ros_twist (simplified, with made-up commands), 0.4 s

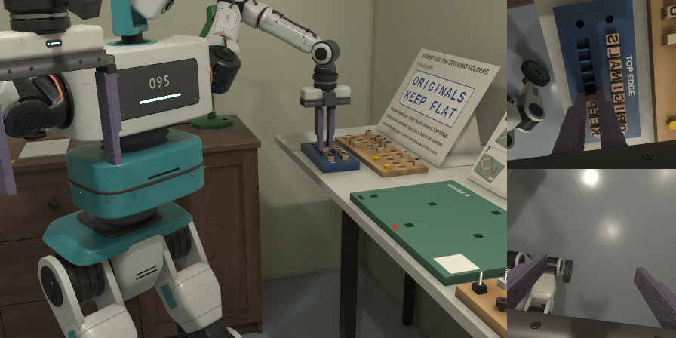R 417 -344 287, 0 0 -100, 0 -100 0, 128. L 136 550 50, 0 0 -100, 57 82 0, 16. Base. Camera 1031 -629 500, -67 67 -33, 71 70 -3

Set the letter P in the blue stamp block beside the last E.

right_twist: {linear: {x: 0.000, y: 0.000, z: 0.000}, angular: {x: 0.00, y: 0.00, z: 0.00}}
right_gripper: {position: 0.128}
left_twist: {linear: {x: 0.000, y: 0.000, z: -0.026}, angular: {x: 0.00, y: 0.00, z: 0.00}}
left_gripper: {position: 0.000}
cmd_vel: {linear: {x: 0.000, y: 0.000}, angular: {z: 0.000}}
